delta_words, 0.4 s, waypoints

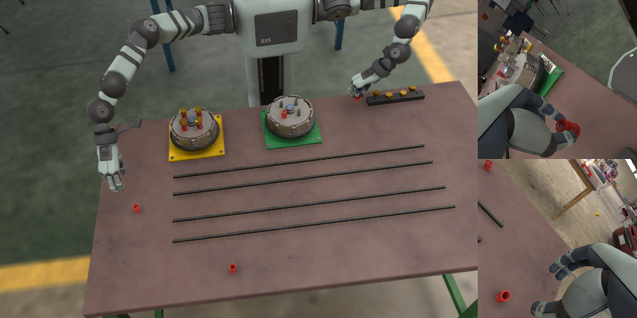R -411 894 672, 0 100 0, 4 0 -100, 40, tips 13 13 105, 20 65 105, 5 65 105, -9 34 56. L 326 989 1054, 0 100 1, 100 0 5, 5, tips 13 -28 104, 13 -53 105, 6 -37 53, -8 -35 48. Base. Camera 1052, -7 78 63, 100 9 0

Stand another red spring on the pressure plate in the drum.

R left 1 tipaway 0t500500500i500499500m501500500r500500499 L left 70 up 60 near 10 tipaway 0 close 5t500488497i502512496m500500500r500500500 B500500500
